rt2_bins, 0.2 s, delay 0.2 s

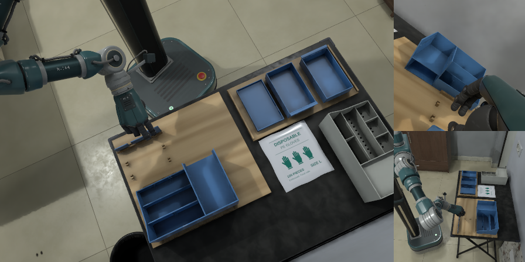R 359 -298 102, 29 -12 -95, 86 -41 31, 15, tips 15 32 124, 24 62 125, 6 62 125, -10 40 66, -22 39 59. Base. Camera 722 -353 1004, -27 15 -95, 73 67 -10

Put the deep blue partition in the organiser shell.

0 128 128 128 128 128 128 215 128 128 128 128 128 128 128 128 128 128 128 128 128 128 128 128 128 128
